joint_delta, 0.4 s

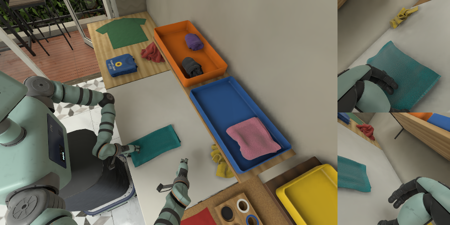R joints 98 75 -122 101 24 12 68, 529 -241 903, 12 24 -96, 69 68 26, 33, tips 12 16 104, 18 62 105, 3 62 105. L joints 54 15 -86 114 51 -132 155, 329 -52 795, 11 -8 -99, -99 -6 -11, 38, tips 13 -14 104, 17 -65 105, 3 -65 105. Torso joints 244. Base. Camera 405 -358 1696, 21 46 -86, 92 -39 1

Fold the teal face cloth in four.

R500499500499500501500499t500500500i500500500m500500500 L485498500492464505484479t502483497i500512498m500506499 B500500500
